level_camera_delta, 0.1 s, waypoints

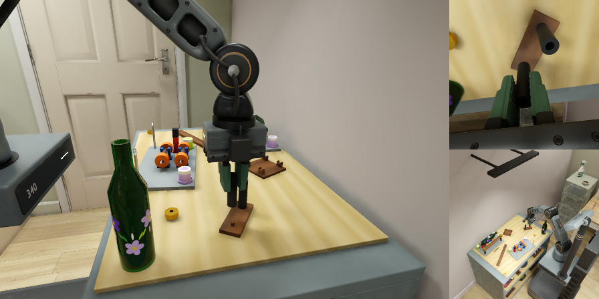R 17 212 385, 1 100 0, 97 -1 24, 16. Base. Camera 317, 0 37 93, 100 -1 0

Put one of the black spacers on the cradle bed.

R479482512500501501496 B499500500
